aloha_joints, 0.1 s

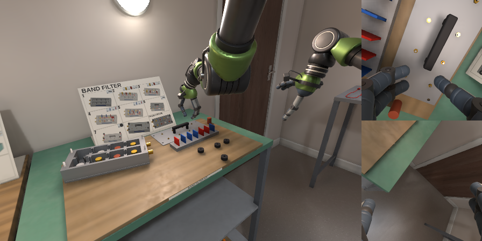R joints 5 -24 139 16 -108 25, 395 -222 185, 67 -7 -74, 62 -48 62, 126, tips 0 -75 146, 12 74 147, -12 74 147. L joints -19 30 62 -32 -68 -125, 675 71 94, -1 0 -100, 86 51 -1, 33, tips 0 26 145, 12 -25 147, -12 -25 147. Torso joints 783. Base. Camera -70 411 404, 86 -34 -38, -39 -92 -6
[-0.335, 0.529, 1.090, -0.554, -1.189, -2.182, 0.26, 0.000, 0.026, 0.145, 0.012, -0.025, 0.147, -0.012, -0.025, 0.147, 0.090, -0.426, 2.420, 0.281, -1.886, 0.437, 1.00, 0.000, -0.075, 0.146, 0.012, 0.074, 0.147, -0.012, 0.074, 0.147, 0.783, 0.000, 0.000, 0.000]

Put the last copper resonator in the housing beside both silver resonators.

[-0.431, 0.618, 0.935, -0.536, -1.080, -2.221, 0.27, 0.000, 0.026, 0.145, 0.012, -0.025, 0.146, -0.012, -0.025, 0.147, 0.091, -0.427, 2.420, 0.281, -1.886, 0.436, 1.00, 0.000, -0.075, 0.146, 0.012, 0.074, 0.147, -0.012, 0.074, 0.147, 0.783, 0.000, 0.000, 0.000]
